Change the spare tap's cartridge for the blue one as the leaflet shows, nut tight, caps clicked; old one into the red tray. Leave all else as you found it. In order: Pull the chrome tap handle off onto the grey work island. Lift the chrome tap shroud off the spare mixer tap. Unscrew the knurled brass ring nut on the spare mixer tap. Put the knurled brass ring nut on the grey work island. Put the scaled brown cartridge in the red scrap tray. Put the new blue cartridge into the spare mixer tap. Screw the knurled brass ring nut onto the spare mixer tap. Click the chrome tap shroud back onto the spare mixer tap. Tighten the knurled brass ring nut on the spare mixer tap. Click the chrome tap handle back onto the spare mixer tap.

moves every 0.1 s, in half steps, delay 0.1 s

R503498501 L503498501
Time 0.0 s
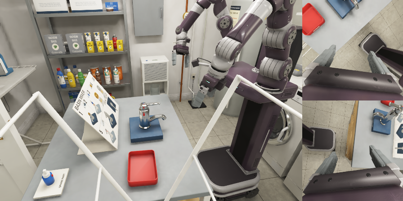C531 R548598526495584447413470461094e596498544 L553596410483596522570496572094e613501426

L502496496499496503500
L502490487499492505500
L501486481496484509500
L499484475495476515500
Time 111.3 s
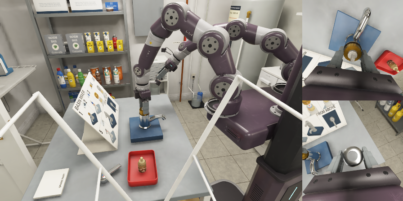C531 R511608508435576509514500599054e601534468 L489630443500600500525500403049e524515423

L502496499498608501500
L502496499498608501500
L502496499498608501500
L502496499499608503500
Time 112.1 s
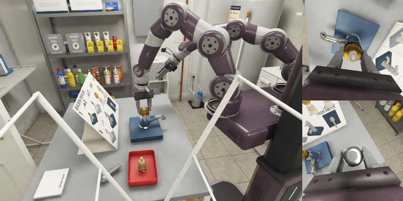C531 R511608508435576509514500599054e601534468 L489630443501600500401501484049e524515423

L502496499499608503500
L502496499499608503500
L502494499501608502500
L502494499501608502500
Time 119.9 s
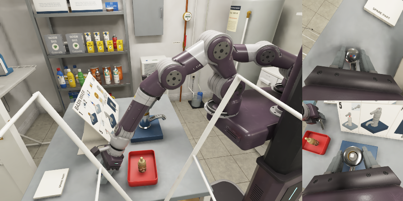C531 R487626442443576468451500587054e583556447 L446658365453585475453500588041e516555387

R504518500 L522430543500510500500
R504516500 L532424560500514500500
R504514500 L536426569502518499500
R504520500 L535434572501518497500
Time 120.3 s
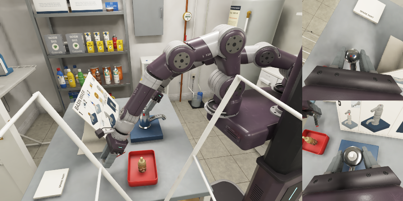C531 R487629442442575468451500587054e582559447 L451643375451584479460500592041e523542391

R504524500 L532444567501514497500
R504518500 L524460553502508499500
R504508500 L513476534502506499500
R504500500 L507488517
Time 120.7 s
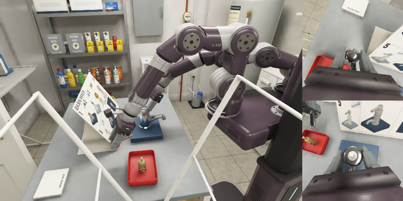C531 R487629442442575468451500587054e582560447 L457632387449585483468500595041e530530396

R504492500
hold
hold
hold
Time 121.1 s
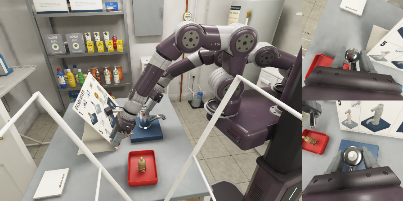C531 R487630442443575468451500587054e582558447 L457632388450585484470500595041e531528397

hold
R503494501
R503498501500500500522
L502498499
hold
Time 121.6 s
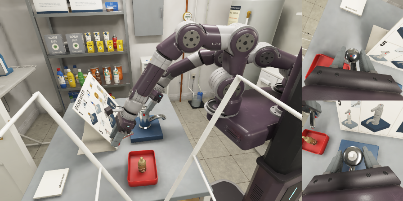C531 R486629442442575468451500587072e582559447 L458631388450585484470500595041e531528397

hold
hold
hold
hold
hold
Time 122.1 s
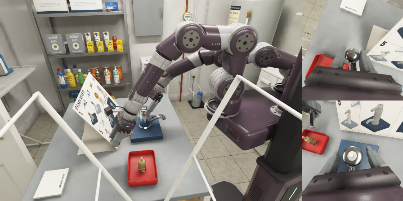C531 R487629442443576468451500587076e582559447 L457631388450585484470500595041e531528397

R504496500
R507486500
R515474505 L505496501
R532458516502504499500 L511492512
R554450529501510497500 L521484525500502500500
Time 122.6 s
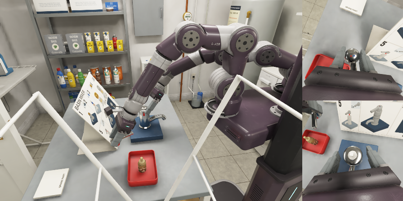C531 R488627443443575468451500587076e583555447 L458631388450585484470500595041e531528397

R573450538500516493500 L538474545500508500500
R586460545501520490500 L552466565500514500500
R589468550503524489500 L559462577500520500500
R592474551503528489500e529456502 L564462586500524500500e543456519
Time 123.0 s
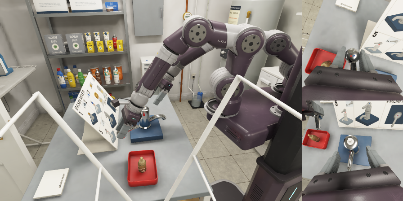C531 R502617451442578475461501592076e593536449 L465627398449585487475500597041e539523400

R592478551501530490500e557436502 L564462586502528499500
R595480551502530492500 L562464587501528497500
R595484551504528491500 L563466588501528497500
R595486551503526494500 L566468589502526499500
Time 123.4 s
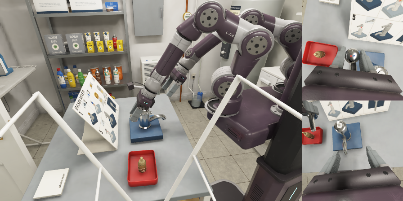C531 R522612462443581489483502598076e606522449 L478618417447584496494501600041e548513404

R590486547503522494500 L562472587502522499500
R581490543501516495500 L555480579502518499500
R558494531502510496500 L536494558502512499500
R536498518 L517506534501506497500
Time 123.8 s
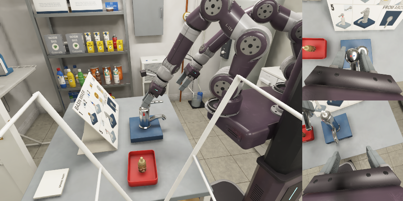C531 R540609472445583499499500600076e618514450 L491612435447584505510501599041e554506408

R518500508501502497500 L507506517
R508500502
hold
hold
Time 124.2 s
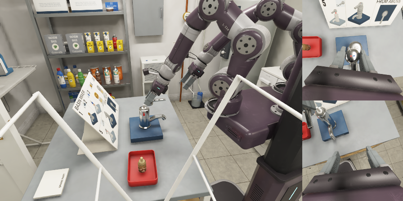C531 R545609475446584501501500600076e621512450 L493614439448585506513500599041e554507410

L494496506
L484496512501502502500
L473500518
L470504520500502500500
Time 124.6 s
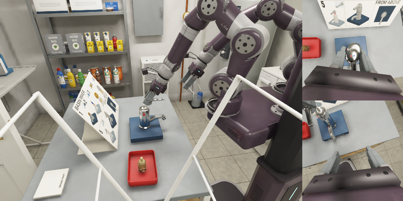C531 R545609475446584501501500600076e621512450 L491613441448585507513500599041e552507411

L479508512500502500500
L493510504
L503510501
R503498498 L504508500
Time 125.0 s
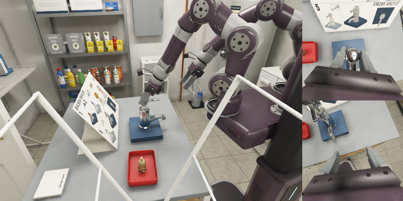C531 R545609475446584501501500600076e621512450 L486616444448585507514500599041e548509414

L503510498
L502510499
L503508498
L504506500
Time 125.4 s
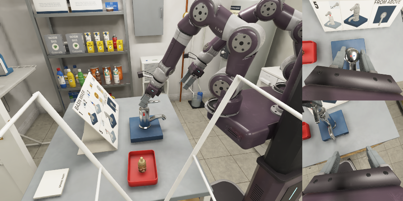C531 R545609475446584501501500600076e621512450 L487619444448585508514500599041e547512415

hold
hold
L503498498
hold
hold
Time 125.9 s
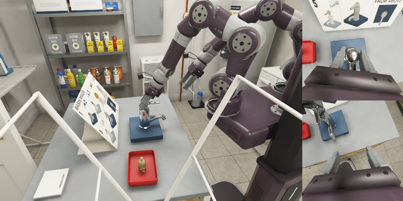C531 R545609475446584501501500600076e621512450 L487620444448585508514500599041e547513415

L504502500
L504510500
L503514498
L503514498
L503516498
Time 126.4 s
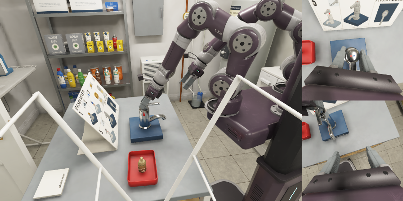C531 R545609475446584501501500600076e621512450 L487622444447585508514500599041e547514415

L504518500
L504512500
L504506500
L504498500
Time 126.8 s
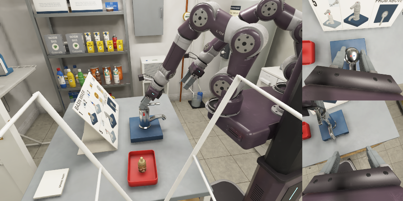C531 R545609474446584501501500600076e620512450 L487622444446584508514500599041e547515415

L504492500
hold
hold
hold
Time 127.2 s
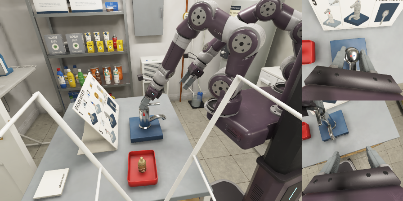C531 R545609475446584501501500600076e621512450 L487622444448585507514500599041e547514415

hold
L504494500
L504498500500502500523
hold
hold
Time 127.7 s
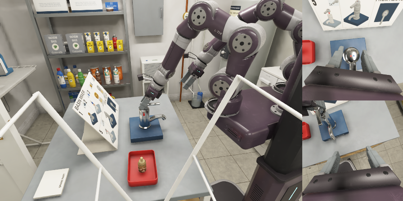C531 R545609475446584501501500600076e621512450 L487622444448585507514500599064e547514415

hold
L502498499500500500516
L505488497
Re500502500 L511476496e505476497
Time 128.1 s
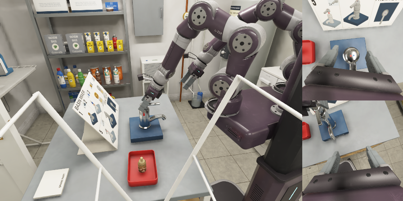C531 R545609475446584501501500600076e621512450 L487622444448585508515500599080e547514415

L523456491
L533440485
L546432476
L555432468
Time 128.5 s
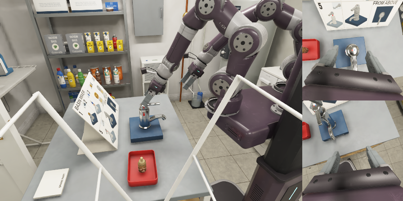C531 R545609475446584501501500600076e621512450 L492611442448585508515500599080e551506412

L558440464
L552452465
L539468475
L525482483
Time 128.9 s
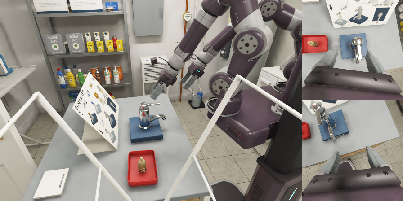C531 R545609475446584501501500600076e621512450 L503599434447585508515500599080e564496402

L511492491
L503498498
hold
hold
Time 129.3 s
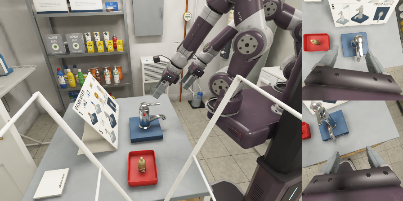C531 R545609475446584501501500600076e621512450 L505597433448585508515500599080e567494399

hold
hold
hold
hold
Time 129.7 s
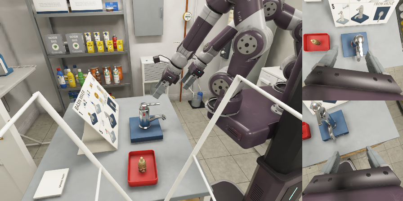C531 R545609475446584501501500600076e621512450 L505597433448585508515500599080e567494399

hold
hold
hold
hold
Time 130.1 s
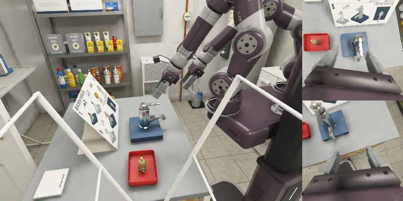C531 R545609475446584501501500600076e621512450 L505598433448585508515500599080e567494399

done
